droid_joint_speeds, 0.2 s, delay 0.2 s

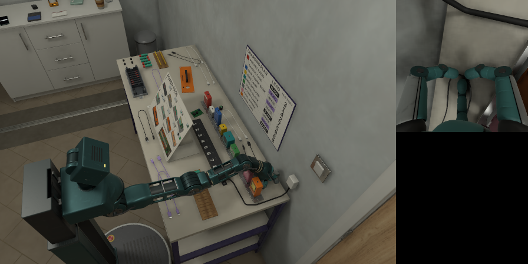R joints -2 73 32 -20 -46 -159, 824 -19 1, 36 -9 -93, -90 23 -37, 14, tips 0 -16 136, 13 7 135, -13 7 135. Torso joints 425. Base. Camera 226 -608 1298, 22 60 -77, 95 -33 1

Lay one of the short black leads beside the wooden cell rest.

[-0.01, 0.01, -0.05, -0.02, 0.03, 0.02, 0.96, 0.000, 0.013, -0.001, -0.005, -0.005, -0.003, 0.005, -0.005, -0.003, 0.000, 0.000, 0.000, 0.00]
